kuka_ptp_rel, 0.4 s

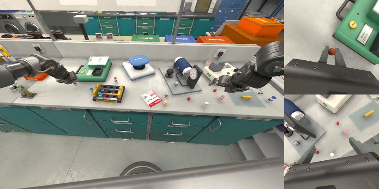R joints 118 71 -114 128 -84 -28 -5, 487 -500 177, 52 -30 -80, -50 -87 0, 110. L joints 94 39 -115 64 -45 -11 -47, 749 458 72, 55 16 -82, 28 -96 -1, 21. Torso joints 765. Base. Camera 128 -7 578, 65 -6 -76, -10 -100 0

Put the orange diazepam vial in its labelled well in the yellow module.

R: PTP_REL {A1 -0.05, A2 -0.17, A3 -0.01, A4 -0.17, A5 0.04, A6 0.04, A7 -0.01}
L: PTP_REL {A1 5.93, A2 -0.05, A3 2.09, A4 3.78, A5 -6.20, A6 1.09, A7 -0.08}
L: GRIP(14.7)
